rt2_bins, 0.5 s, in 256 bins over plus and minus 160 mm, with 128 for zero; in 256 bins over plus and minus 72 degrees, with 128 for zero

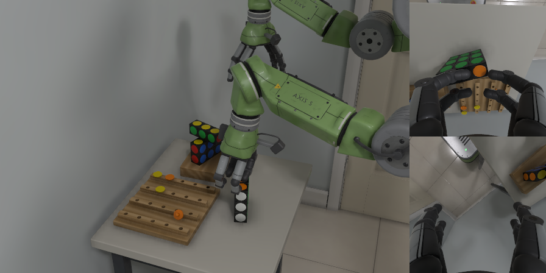R 460 -260 966, 0 0 -100, 65 76 0, 126, tips 18 -74 147, 18 74 147, -18 74 147, -18 -74 147. L 409 120 871, 13 6 -99, 4 100 6, 28, tips 19 24 131, 18 -20 131, -18 -17 130, -18 18 130. Base. Camera 156 949 1518, 31 -80 -52, -94 -35 -2

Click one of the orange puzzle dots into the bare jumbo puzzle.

0 128 128 128 128 128 128 0 128 128 128 128 128 128 128 128 128 128 128 128 129 116 130 117 128 127 191 128 128 128 128 130 128 128 127 128 128 129 128 128 128 128
